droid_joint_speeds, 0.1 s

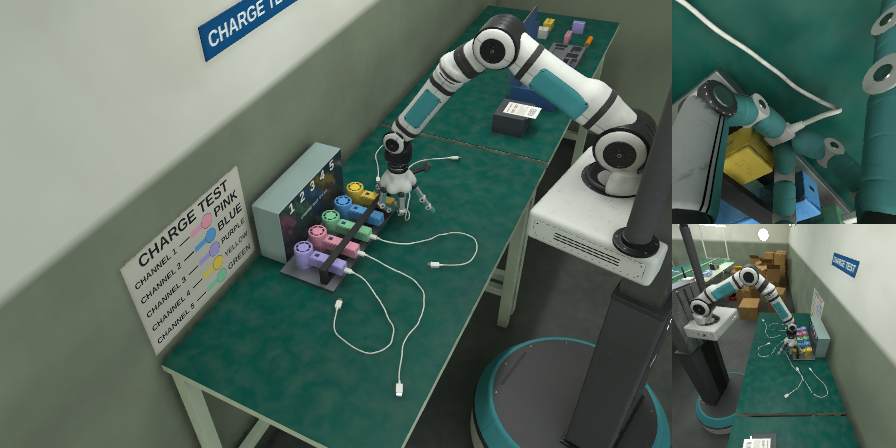R joints -11 53 95 1 32 -92, 607 112 38, 1 1 -100, -22 98 0, 10, tips 0 -12 132, 97 -32 142, 9 11 132, -7 11 132, -89 -30 145. Torso joints 759. Base. Camera -248 1257 1218, 53 -54 -65, -75 -65 -7

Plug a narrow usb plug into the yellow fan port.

[0.01, 0.02, -0.04, 0.00, 0.02, -0.01, 1.00, 0.000, 0.000, 0.000, 0.000, 0.000, 0.000, 0.000, 0.000, 0.000, 0.000, 0.000, 0.000, 0.000, 0.000, 0.000, 0.000, 0.000, 0.000, 0.00]
